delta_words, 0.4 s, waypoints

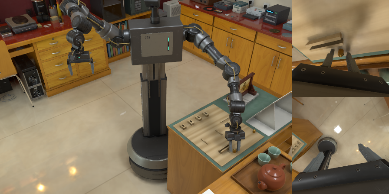R -389 788 1330, 0 100 0, -99 0 -11, 110. L 520 1299 1185, 3 94 -34, 100 0 9, 38. Base. Camera 1332, -2 59 81, 100 3 0

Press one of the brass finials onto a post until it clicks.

R right 0 L right 1 down 8 near 4 tipaway 0 B500500500
